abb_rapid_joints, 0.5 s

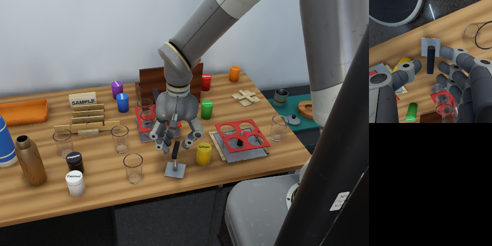R joints -39 17 -5 126 -9 44 -49, 407 238 130, 0 0 -100, 34 94 0, 30, tips 0 -29 175, 30 24 177, 0 24 178, -30 24 178. Torso joints 749. Base. Camera -257 376 761, 75 -18 -64, -20 -98 4
MoveAbsJ [-38.7,16.8,-4.7,125.5,-9.3,44.0,-48.8], vmax, fine, tool0;
g_MoveTo 29.7;
Set_thumb [0.0,-28.9,174.9];
Set_index [30.3,24.4,177.5];
Set_middle [0.0,24.1,177.6];
Set_ring [-30.3,24.0,177.5];
Set_torso [748.8];
Set_base [0.0,0.0,0.0];

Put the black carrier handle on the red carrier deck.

MoveAbsJ [-40.3,19.8,-6.6,126.3,-6.3,39.6,-49.2], vmax, fine, tool0;
g_MoveTo 32.4;
Set_thumb [0.0,-29.3,175.3];
Set_index [30.3,26.1,177.9];
Set_middle [0.0,26.4,178.0];
Set_ring [-30.3,26.2,177.9];
